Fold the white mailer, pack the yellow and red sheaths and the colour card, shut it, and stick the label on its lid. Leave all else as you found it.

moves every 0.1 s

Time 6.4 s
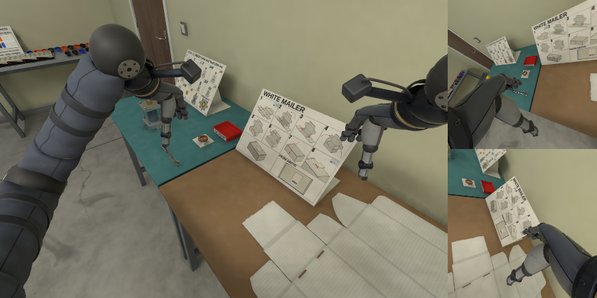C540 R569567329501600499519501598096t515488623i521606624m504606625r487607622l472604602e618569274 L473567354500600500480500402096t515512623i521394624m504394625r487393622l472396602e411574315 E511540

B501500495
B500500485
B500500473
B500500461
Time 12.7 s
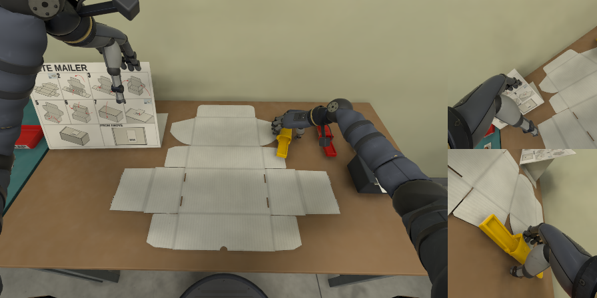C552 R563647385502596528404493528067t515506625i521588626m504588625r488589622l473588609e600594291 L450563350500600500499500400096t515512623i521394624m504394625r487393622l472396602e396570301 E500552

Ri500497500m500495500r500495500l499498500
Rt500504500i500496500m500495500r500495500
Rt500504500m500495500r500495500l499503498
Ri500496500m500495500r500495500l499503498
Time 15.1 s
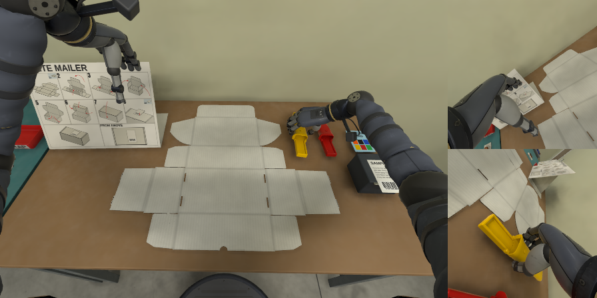C552 R575643383496596529401493507041t516517624i521574625m504572625r487570621l473588609e601589293 L450563350500600500499500400096t515512623i521394624m504394625r487393622l472396602e396570301 E500552

R511511497499494500500
R503513499
R501509499
R500503500
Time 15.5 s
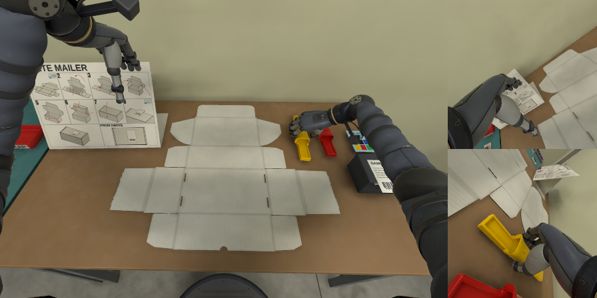C552 R577647383495596528400493504041t516517624i521574625m504572625r487570621l473588609e599589295 L450563350500600500499500400096t515512623i521394624m504394625r487393622l472396602e396570301 E500552

hold
hold
Rt499517497i500491499m500495499r500498500
Rt500506500i500497500m500498500r500499500l500501500
Rt500499500i500501500m500501500r500501500
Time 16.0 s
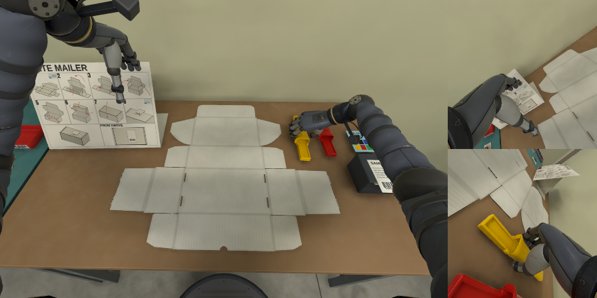C552 R577647383495596528400493504041t516517624i521574625m504572625r487571621l473588609e599589295 L450563350500600500499500400096t515512623i521394624m504394625r487393622l472396602e396570301 E500552

Rt500498500i500502500m500502500r500502500l500502499
Rt500497500i500503500m500503500r500504500l500503499
Rt500496500i500504500m500504500r500505500l500504498
Rt500496500i500505500m500507500r500509500l500504499
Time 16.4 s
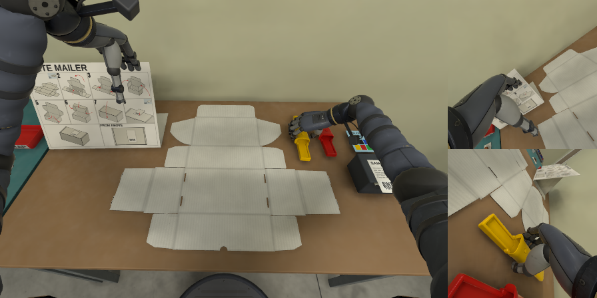C552 R577647383495596528400493504048t516513625i521577625m504575625r487575622l472592608e599589295 L450563350500600500499500400096t515512623i521394624m504394625r487393622l472396602e396570301 E500552

Rt500498500l500501500
Rl500499500
Rt500501500l500497501
Rl500497501
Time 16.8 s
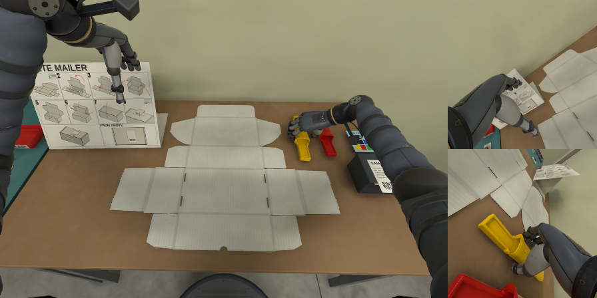C552 R577647383495596528400493504055t515511625i521581625m504581625r487581621l473589609e599589295 L450563350500600500499500400096t515512623i521394624m504394625r487393622l472396602e396570301 E500552

Rl499498500
Rl500495500
Rl500497499
hold
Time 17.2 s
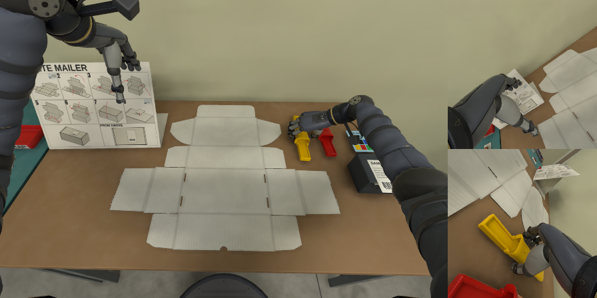C552 R577647383495596528400493504054t516512625i521581625m504581625r487582621l473582611e599589295 L450563350500600500499500400096t515512623i521394624m504394625r487393622l472396602e396570301 E500552

R500497500t500496500i500505500m500504500r500505500l500502499
R500482500t500488500i500513500m500513500r500513500l499513497
R500465500500501500500t500480500i500520500m500521500r500520500l499518494e516490495
R499455498499508502500t500480499i500520499m500521500r500520500
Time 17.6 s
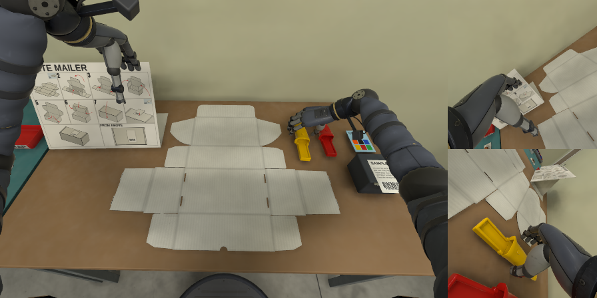C552 R577639383495596528400494505077t515501625i521593626m504593626r487594622l472594607e602587294 L450563350500600500499500400096t515512623i521394624m504394625r487393622l472396602e396570301 E500552

R497453497498517504500t500487498l500509496
R494456496497528505500l500506497
R491461495496536507500l499506497
R489468494495539508500
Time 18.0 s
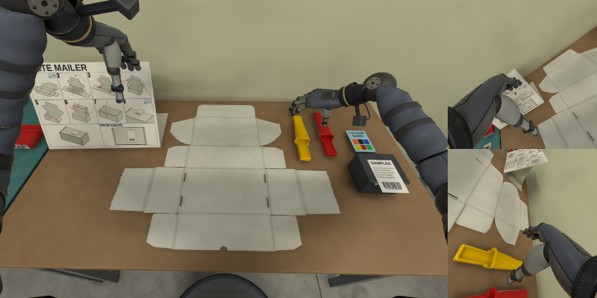C552 R575620381499597525411488543096t515488623i521606624m504606626r487606622l472603603e614585285 L450563350500600500499500400096t515512623i521394624m504394625r487393622l472396602e396570301 E500552

R489474493495538508500e513501483
R489478493496538509500e500514488
R489480493495540509500e493517494
R488483492495542508500e490512502
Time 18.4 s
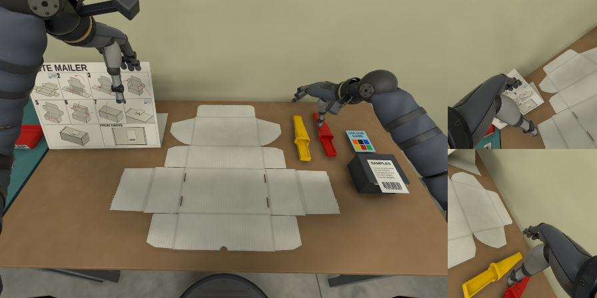C552 R571611378500598519445484582096t515488623i521606624m504606626r487606622l472604602e615589280 L450563350500600500499500400096t515512623i521394624m504394625r487393622l472396602e396570301 E500552

R489484492495541508500
R493489495497527505500
R497496499498511502500
hold
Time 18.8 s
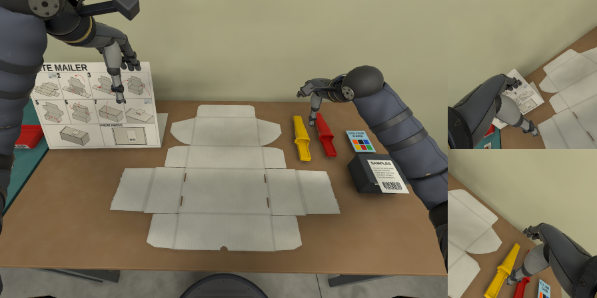C552 R567605375499599515492485599096t515488623i521606624m504606626r487606622l472604602e612591282 L450563350500600500499500400096t515512623i521394624m504394625r487393622l472396602e397570301 E500552

hold
R500500499
hold
B498500500
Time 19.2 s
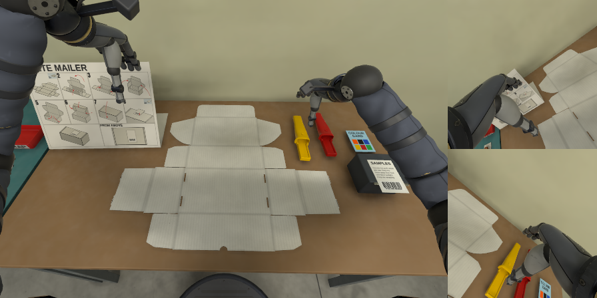C552 R567605375499599514492486599096t515488623i521606624m504606626r487606622l472604602e611591282 L450563350500600500499500400096t515512623i521394624m504394625r487393622l472396602e396570301 E500552

B490500500
B477500500
B464500499
B454500499
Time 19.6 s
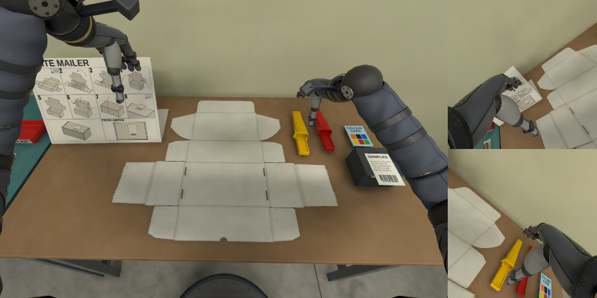C552 R567606375499599513492487599096t515488623i521606624m504606626r487606622l472604602e611591278 L450564349500600499499499400096t515512623i521394624m504394625r487393622l472396602e396570296 E500552

B446500500
B441500500
B439500500
B440500499
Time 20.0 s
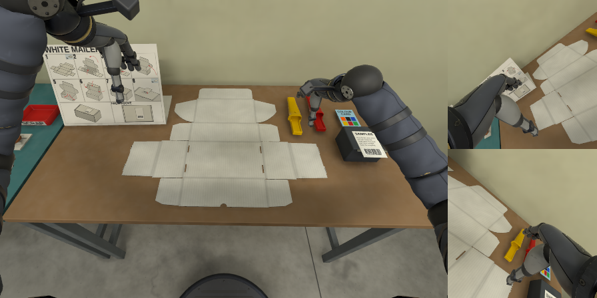C552 R567606375499599514492486599096t515488623i521606624m504606626r487606622l472604602e611591282 L450563350500600500499500400096t515512623i521394624m504394625r487393622l472396602e396570301 E500552

B444500499
B452500500
B462500500
B474500500
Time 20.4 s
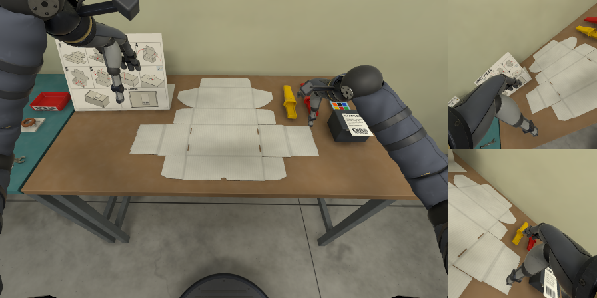C551 R567605376499599514492486599096t515488623i521606624m504606626r487606622l472604602e611591283 L450562350500600501499501400096t515512623i521394624m504394625r487393622l472396602e396570302 E500552

B487500500
hold
hold
hold
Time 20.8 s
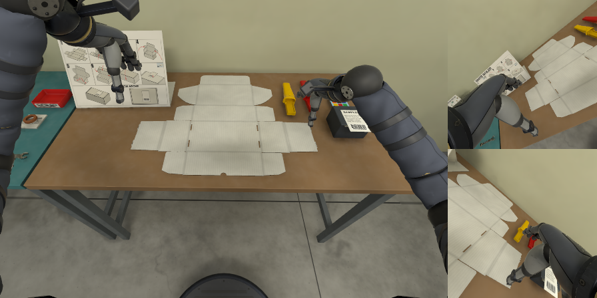C552 R567606375499599514492486599096t515488623i521606624m504606626r487606622l472604602e611591282 L450563350500600500499500400096t515512623i521394624m504394625r487393622l472396602e396570300 E500552

hold
hold
hold
hold
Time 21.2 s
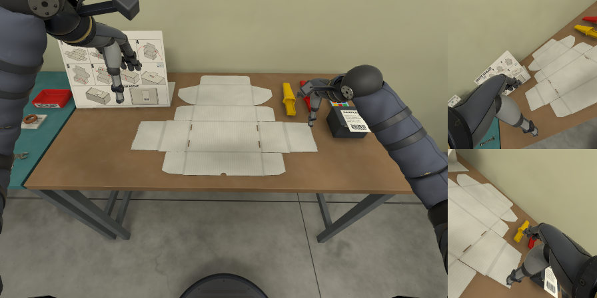C552 R567605375499599514492486599096t515488623i521606624m504606626r487606622l472604602e611591283 L450563350500600500499500400096t515512623i521394624m504394625r487393622l472396602e396570301 E500552

hold
Lt509495502i500496498m500499500
Lt540471500i501488494m500489498r500496499l500499500
Lt559440485i504472483m500473493r498485494l497496497
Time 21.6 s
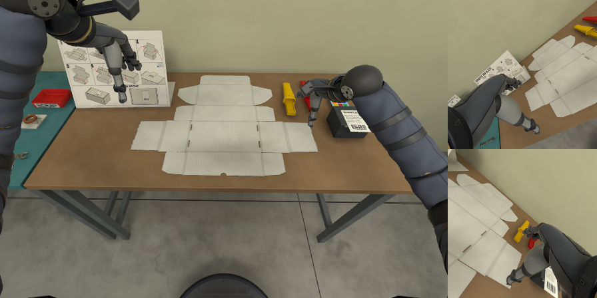C552 R567606375499599514492486599096t515488623i521606624m504606626r487606622l472604602e611591282 L450563350500600500499500400096t520510624i521394624m504393625r487393622l472396602e396570301 E500552

Lt549415465i505464474m500465486r497476489l493489491
Lt508411452i505470476m500469483r496473484l490483485
Lt483437463i503486486r497482487l491486487
Lt483470481i501496495m500491492r498491492l494490489
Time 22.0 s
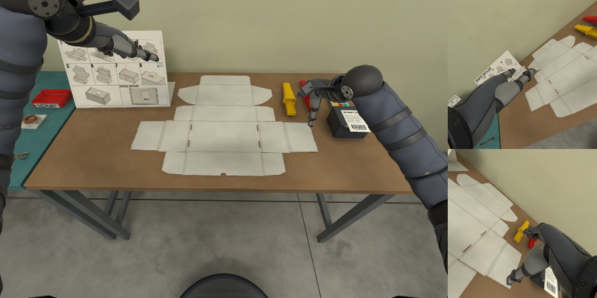C552 R567606375499599514492486599096t515488623i521606624m504606626r487606622l472604602e611591282 L450563350500600500499500400045t575417587i526359600m504355610r484366609l465385595e396570301 E500552

Lt489491496i500502502m501500500r499496496l497496496
Lt494503507i501510510m501529517r500512509l499500500
Lt489511514i502518515m501586511r503560517l503531515
Lt483518516i502528520m501605469r507597489l512572504
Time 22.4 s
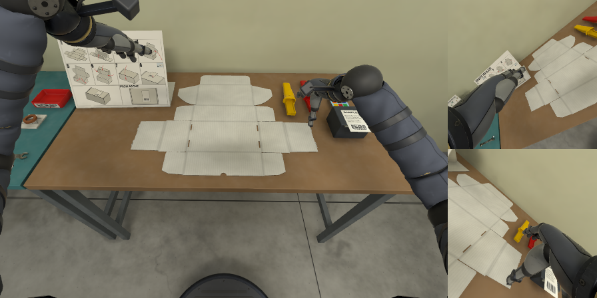C552 R567606375499599514492486599096t515488623i521606624m504606626r487606622l472604602e611591282 L450563350500600500499500400012t555403583i528366607m505384624r483378615l462386595e396570301 E500552

Lt476519512m501576441r507585448l516579470
Lt482510504i500514508l512552452
Lt491506502i500507503l506515463
Lt498503500i500503501m500500494l503499484
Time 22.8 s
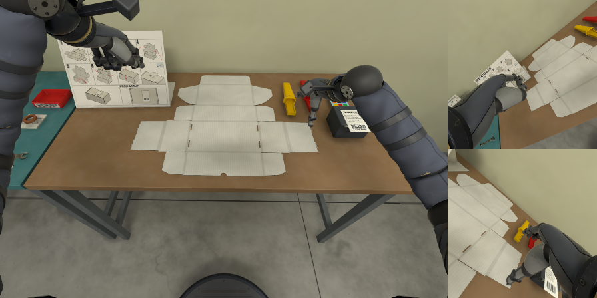C552 R567606375499599514492486599096t515488623i521606624m504606626r487606622l472604602e611591282 L450563350500600500499500400000t533419594i529389621m506460566r490463565l478465561e396570301 E500552

Lt500503502m500500497r500499494l501498494
Rt509505502i500504498m500501500 Lt500502500
Rt539529500i501515493m500510498r500505498l500501500
Rt558560486i504528483m501523495r499515494l497504497
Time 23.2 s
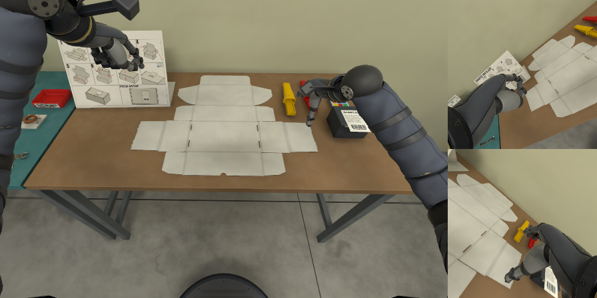C552 R567606375499599514492486599096t527494625i521610622m504609625r487607621l472604602e611591282 L450563350500600500499500400000t533422594i529390621m506460564r490462559l478463555e396570301 E500552

Rt549584465i505532476m501534487r497524489l493511491
Rt509589452i504523480m501536479r496526484l490517485
Rt485562463i502513487r496523482l491514487
Rt484529482m500510491r498513488l494510489
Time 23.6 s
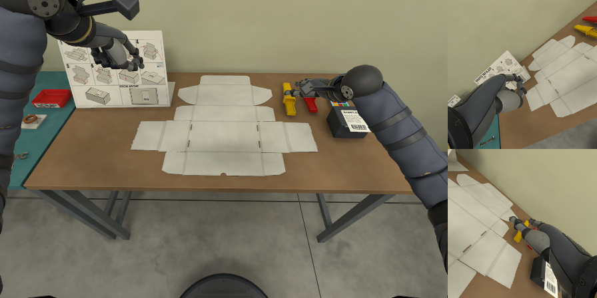C552 R567606375499599514492486599043t576584585i526639602m504646610r484633608l465615595e611591282 L450563350500600500499500400000t533422594i529390621m506460564r490462559l478463555e396570301 E500552

Rt488508498i501500500m500500499r499507494l497504496
Rt495495508i502495505m500470519r500489509l499500500
Rt488489514i503484513m500415514r504436521l503469515
Rt481483515i502476517m501394473r507399490l513428504
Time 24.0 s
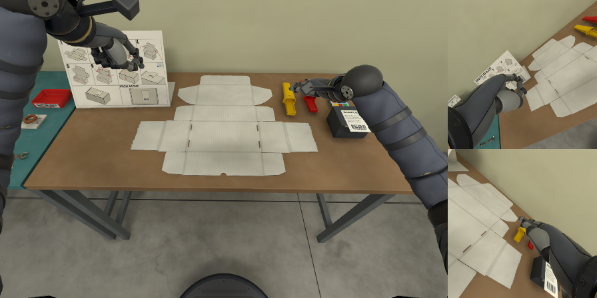C552 R567606375499599514492486599015t557596584i528633608m504618624r483625613l461614595e611591282 L450563350500600500499500400000t533422594i529390621m506460564r490462559l478463555e396570301 E500552

Rt477483510i502483511m501422444r507412449l516421471
Rt481490505i501490505m501469449r504455443l510450450
Rt491494502i501498500l505485463
Rt498497501i500499500m500500493r500500492l504500487
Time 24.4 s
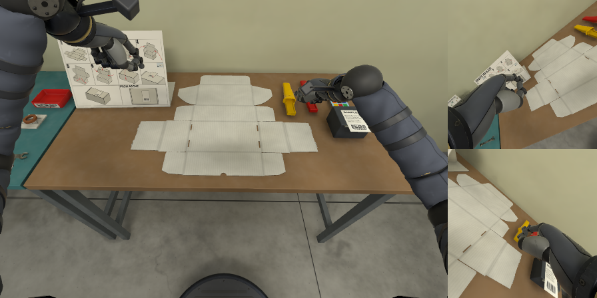C552 R567606375499599514492486599000t533580595i529610622m506540569r490537564l477537559e611591282 L450563350500600500499500400000t533422594i529390621m506460564r490462559l478463555e396570301 E500552

Ri500499500m500501494r500501494l501501495
R499508502t500498500i500502499l501501496 L498515508501501500500e489499491
R498519506499501500500t500499500m500500498r500500498l500500498 L495536519502501500500e477500480
R497526508i500504498r500500499l500500499 L491549525502501500500e480509478
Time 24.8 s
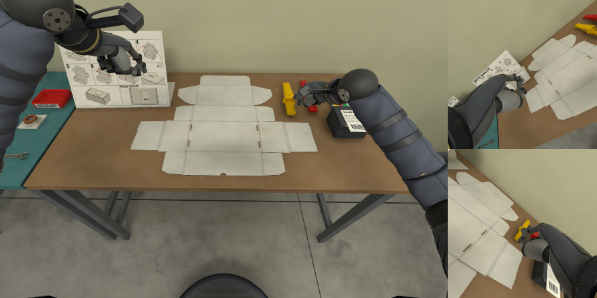C552 R566610376499599513493487599000t533578595i528607624m506541564r490538559l478537555e610593282 L449570354500600501498501400000t533422594i529390621m506460564r490462559l478463555e391570297 E500552

R497527509499501500500 L490552526502502499500e489519481
R498527508 L492551526503502499500
R498526508499501499500 L493551526503502500500e501526487
R498525509i501504498 L493551526503502500500
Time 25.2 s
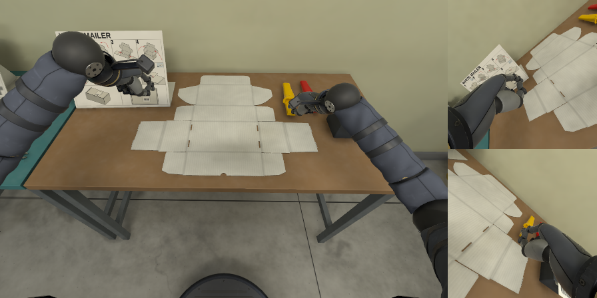C552 R565622380499599511494489599000t533578595i528606624m506540564r490538558l478537554e606596283 L445593366500600504495504400000t533422594i529390621m506460564r490462559l478463555e389579290 E500552

R499523510500501500500 L492551526503502500500
R499522510 L492552526503501500500
R499521511 L493552525503501500500
R499520512500500500500 L493550525503502500500
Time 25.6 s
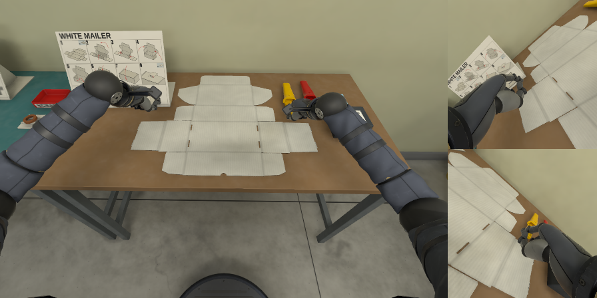C552 R565631384499599511495489599000t533578595i528606624m506540564r490538558l478537554e602599284 L443612376501600507493507400000t533422594i529390621m506460564r490462559l478463555e392588287 E500552

R500518513 L494548526
R500517513 L495545527502501500500
R500517513 L497541527
R500517513 L499538527
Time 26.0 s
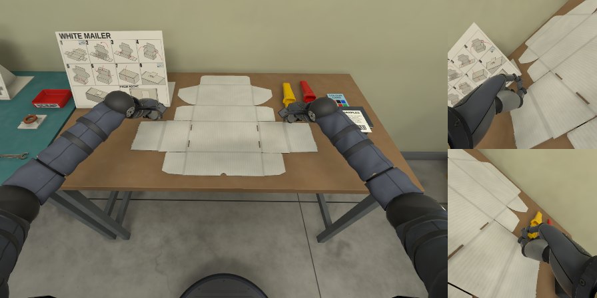C552 R565640391499599510495489599000t533578595i528606624m506540564r490538558l478537554e598600287 L440635389501600509491509401000t533422594i529390621m506460564r490462559l478463555e399593289 E500552

R501517513 L501536527
R500512509 L501525519
R500505504 L500510508
hold
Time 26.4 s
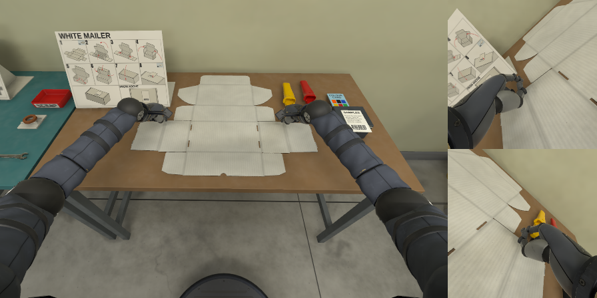C552 R565645394499599510495490599000t533578595i528606624m506540564r490538558l478537554e594600289 L440645397501600509491510401000t533422594i529390621m506460564r490462559l478463555e407595293 E500552

R500498499
L500500500501500500500
hold
R500503500 L500503500
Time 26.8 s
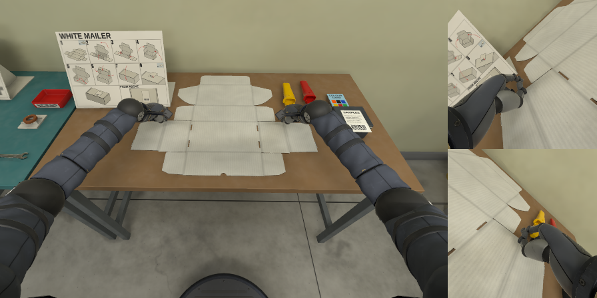C552 R565645395499599511495489599000t533578595i528606624m506540564r490538558l478537554e594600289 L440645397501599511491511401000t533422594i529390621m506460564r490462559l478463555e407595294 E500552

R500511499 L501511498
R499518498 L501518497
R499518499 L500518498
R500514499 L500513500e502501501
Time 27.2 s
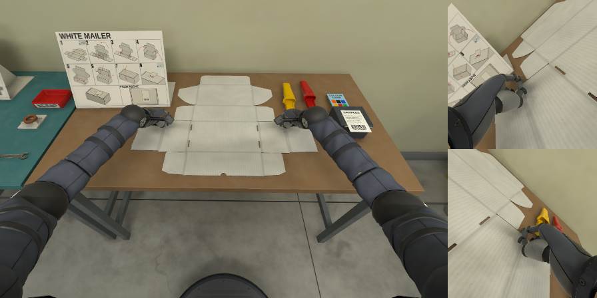C552 R565651394499599511495489599000t533578595i528606624m506540564r490538558l478537554e592602289 L440651397501599511491511401000t533422594i529390621m506460564r490462559l478463555e408597293 E500552

R500507499i500503498 L500507500
Ri500503498
Ri500503498
Ri501503497
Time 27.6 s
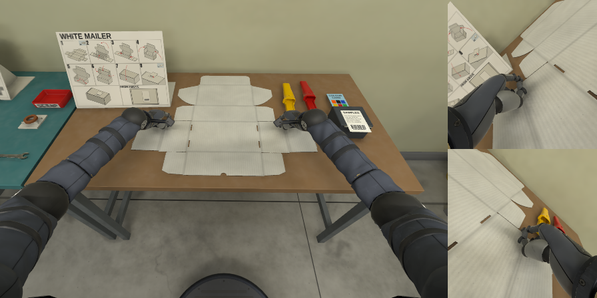C551 R565652395499599512495488599000t533578595i528608623m506540564r490538558l478537554e592603289 L441652397501599511491512401000t533422594i529389621m506460564r490462559l478463555e408597294 E500552

R499504498 L501503498i500502500
R496504491i501503496 L505503491
R494503483i501501497 L507503483i501503501
R497502473i501500498 L505503473i501503501
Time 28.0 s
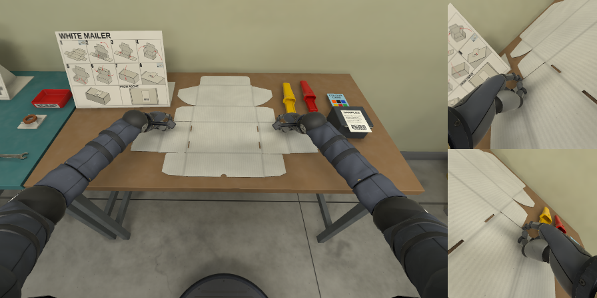C552 R563653390499599511495489599000t533578595i529614618m506540564r490538558l478537554e594604285 L442653393501599512491512401000t533422594i528387620m506460564r490462559l478463555e406599290 E500552

R500500467i500498499 L503502466
R501500465i500497500 L501502463i501505502
R502500466499500500500i500497501e520503476 L501502464
R502500466i500497502e520501476 L501502465
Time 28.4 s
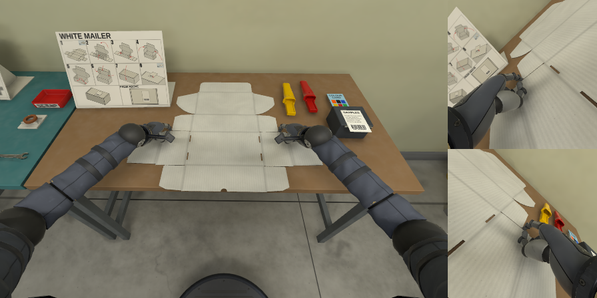C552 R564653376499599511495489599000t533578595i529612617m506540564r490538558l478537554e602607274 L443653379501599512491512401000t533422594i530387620m506460564r490462559l478463555e398602280 E500552

R501500466i500497502e518501476 L502502465i500506503
R501500466i500496503 L502502464i499506503
R502501466 L501502463i499507503
R502501466i500496503 L501503464i499507503e484496479
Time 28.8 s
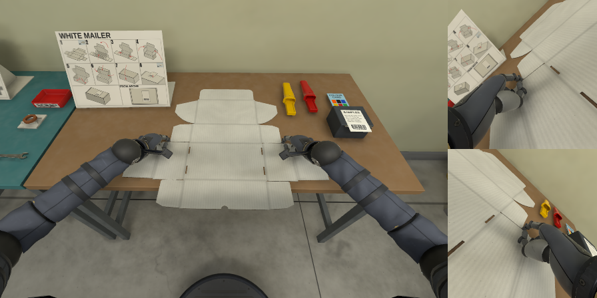C552 R564652361499599511495489599000t533578595i529612619m506540564r490538558l478537554e609607263 L443652364501599512491512401000t533422594i529387621m506460564r490462559l478463555e391603270 E500552

R501501466i499496502 L501503464
R501501466 L501503464i499507503
R501502470i499495502 L501503468i499509503
R501502483 L501503481
